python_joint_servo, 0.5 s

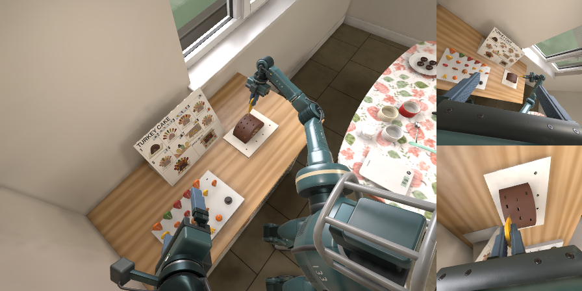R joints -27 75 61 62 -97 110 -86, 265 -691 171, 23 26 -94, -75 66 0, 8. L joints 130 8 -55 44 -67 95 -144, 449 -24 651, 22 -74 -63, -51 -64 57, 110. Torso joints 378. Base. Camera 337 64 1114, 9 -47 -88, -100 -4 -8
right.servo_j([-0.475, 1.302, 1.060, 1.078, -1.702, 1.928, -1.496])
right.gripper.move(0.008)
left.servo_j([2.260, 0.140, -0.958, 0.770, -1.178, 1.663, -2.515])
left.gripper.move(0.110)
torso.move(0.378)
base.move(0.000, 0.000, 0.000)

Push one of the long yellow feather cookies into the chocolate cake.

right.servo_j([-0.475, 1.284, 1.028, 1.095, -1.692, 1.896, -1.490])
right.gripper.move(0.006)
